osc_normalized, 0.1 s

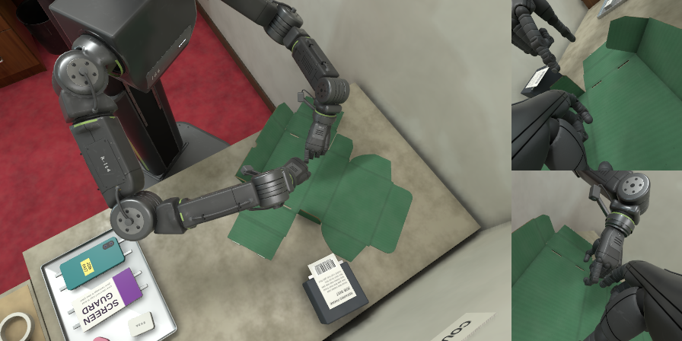R 533 -84 127, 2 10 -100, 21 97 10, 61, tips 12 -11 103, 13 89 103, 6 36 62, -9 33 55, -18 33 50. L 540 45 58, 1 -1 -100, -22 98 -1, 32, tips 11 -9 92, 13 -70 92, 5 -37 63, -8 -34 55, -18 -33 50. Base. Camera 597 -437 950, -17 36 -92, 88 48 3

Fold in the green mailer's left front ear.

[-0.001, 0.076, -0.089, 0.000, 0.000, 0.000, -0.49, 0.000, 0.000, 0.000, 0.000, 0.000, 0.000, 0.000, 0.000, 0.000, 0.000, 0.000, 0.000, 0.000, 0.000, 0.000, -0.084, 0.091, 0.054, -0.026, -0.010, 0.111, 0.21, 0.000, 0.000, 0.000, 0.000, 0.000, 0.000, 0.000, 0.000, 0.000, 0.000, 0.000, 0.000, 0.000, 0.000, 0.000, 0.000, 0.000, 0.000]
